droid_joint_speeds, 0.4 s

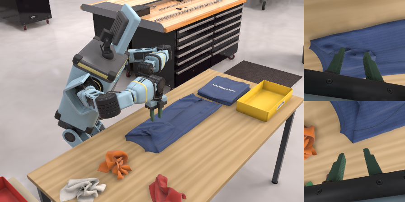R joints 143 52 -107 118 -72 88 -78, 429 -239 215, -1 -1 -100, 64 77 -1, 40. L joints 120 13 -84 119 98 -95 52, 328 -2 182, 0 1 -100, 82 58 1, 40. Torso joints 420. Base. Camera 690 -1604 1138, -17 84 -51, 98 19 -2

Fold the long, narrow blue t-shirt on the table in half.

[-0.12, 0.07, -0.03, -0.04, -0.13, -0.06, -0.31, 0.64, 0.05, -0.59, -0.02, -0.32, 0.00, 0.05, 0.89, 0.63, 0.000, 0.000, 0.000, 0.000]
